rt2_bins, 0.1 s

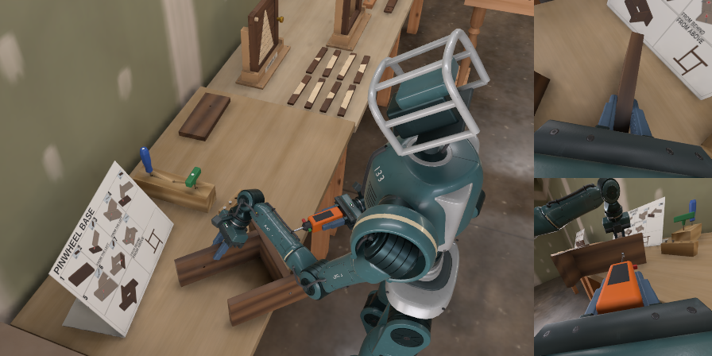R 299 -147 854, 70 71 -1, 71 -70 0, 42. L 549 108 890, 40 42 -82, 72 -69 0, 22. Base. Camera 7 1010 2240, 27 -65 -71, -93 -36 -2

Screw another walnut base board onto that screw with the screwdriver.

0 128 128 128 128 128 128 182 128 128 128 128 128 128 253 128 128 128
